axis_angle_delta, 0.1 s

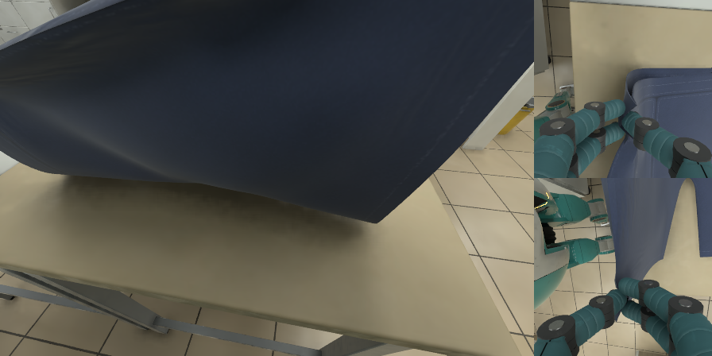R 311 -107 479, -22 4 -97, 96 -15 -22, 0, tips 0 -5 146, 12 4 147, -12 5 147. L 385 312 363, 3 -1 -100, 99 -16 3, 0, tips 0 7 146, 12 -6 148, -12 -5 148. Base. Head 0 46. Camera 189 0 435, 70 0 -72, 0 -100 0

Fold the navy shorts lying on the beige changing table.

right position: 1.7 -0.3 0.4; rotation: 0.00 -1.00 0.02 2.0; thumb: 0.0 2.6 -1.6; index: 0.0 -2.1 -1.1; middle: 0.0 -2.0 -1.1
left position: 1.3 -0.2 0.4; rotation: 0.30 0.95 -0.03 0.8; thumb: 0.0 -2.7 -1.6; index: 0.0 2.1 -1.1; middle: 0.0 2.1 -1.1
base: 0.0 0.0 0.0
